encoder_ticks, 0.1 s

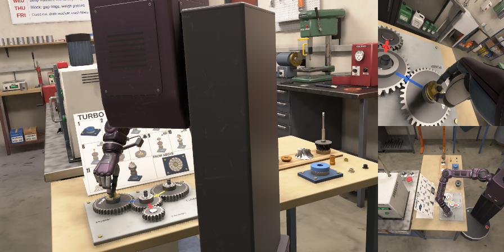R joints 61 63 -104 86 128 -46 -101, 373 -261 62, -1 0 -100, -9 100 1, 8, tips 6 25 104, 14 54 106, 6 38 53, -9 36 47, -18 35 43. Torso joints 846. Base. Camera -259 560 475, 39 -89 -22, -92 -39 -8
2743,2766,869,3022,3499,1521,898,8,6,25,104,14,54,106,6,38,53,-9,36,47,-18,35,43,846,0,0,2048

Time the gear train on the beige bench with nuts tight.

2751,2774,869,3034,3494,1519,910,20,9,12,104,14,66,106,6,37,56,-9,36,48,-18,34,45,846,0,0,2048
